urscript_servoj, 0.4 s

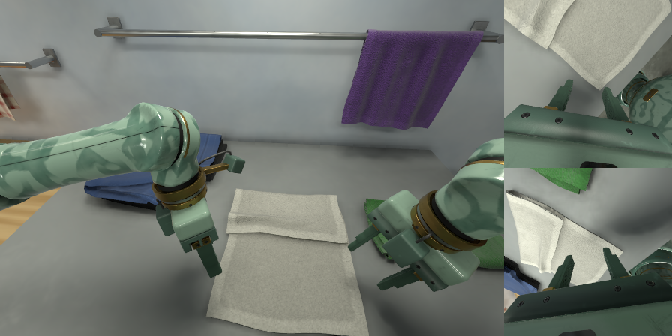R joints 117 58 -101 134 -112 79 106, 429 -163 908, 16 28 -95, -76 -57 -30, 55. L joints 95 38 -75 119 132 -111 54, 425 97 905, -10 -20 -97, -88 -43 18, 55. Torso joints 211. Base. Head 5 38. Camera 210 8 1257, 79 7 -62, 9 -100 0
servoj([2.0485, 1.0112, -1.7638, 2.3360, -1.9615, 1.3866, 1.8436]) # right
rq_move(127) # right
servoj([1.6523, 0.6616, -1.3134, 2.0767, 2.2986, -1.9399, 0.9364]) # left
rq_move(126) # left
set_torso([0.211])
set_base([0.000, 0.000, 0.0000])
set_head([0.0877, 0.6623])

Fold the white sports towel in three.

servoj([2.0551, 0.8864, -1.7593, 2.3885, -2.0663, 1.5413, 2.2505]) # right
servoj([1.6864, 0.5935, -1.3676, 2.1677, 2.2469, -2.0019, 0.9287]) # left
set_base([0.000, 0.000, -0.0003])
set_head([0.0892, 0.6626])
